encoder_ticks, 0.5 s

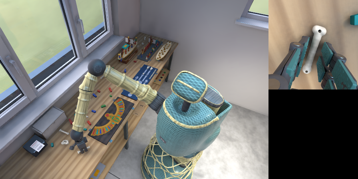R joints 139 33 8 111 -54 -38 37, 677 -369 13, 0 0 -100, -12 -99 0, 27. Torso joints 523. Base. Camera 729 342 1348, -41 -54 -73, -80 60 1
3624,2423,2142,3313,1438,1614,2469,27,523,0,0,2048

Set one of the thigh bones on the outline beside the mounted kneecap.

3616,2419,2139,3311,1444,1624,2463,19,522,0,0,2048
